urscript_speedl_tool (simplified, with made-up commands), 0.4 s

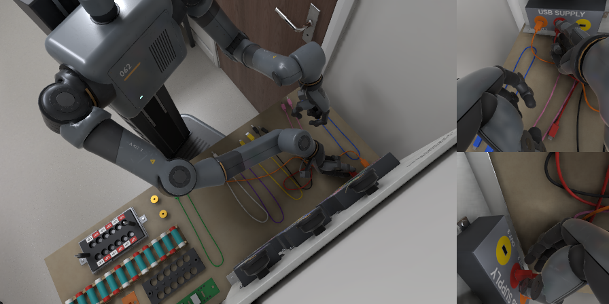R 311 853 224, 97 8 -23, -7 100 5, 21, tips 17 29 123, 25 68 125, 6 66 124, -13 41 65. L 181 805 381, -38 91 -19, -92 -34 18, 15, tips 17 -25 108, 26 -68 109, 6 -44 75, -13 -40 66. Base. Camera 911, -7 94 33, 100 8 0

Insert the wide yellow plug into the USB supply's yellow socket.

right: speedl(in_tool([0.002, -0.003, -0.092, 0.00, 0.00, 0.00]), a=5)
right: rq_move(189)
right: set_thumb([0.000, 0.004, -0.001])
right: set_index([0.000, -0.010, 0.000])
right: set_middle([0.000, -0.006, -0.001])
right: set_ring([0.001, -0.002, 0.004])
left: speedl(in_tool([-0.001, 0.055, 0.038, 0.15, 0.01, -0.16]), a=5)
left: rq_move(215)
left: set_thumb([0.000, 0.000, 0.000])
left: set_index([0.000, 0.000, 0.000])
left: set_middle([0.000, 0.000, 0.000])
left: set_ring([0.000, 0.000, 0.000])
set_base([0.000, 0.000, 0.000])
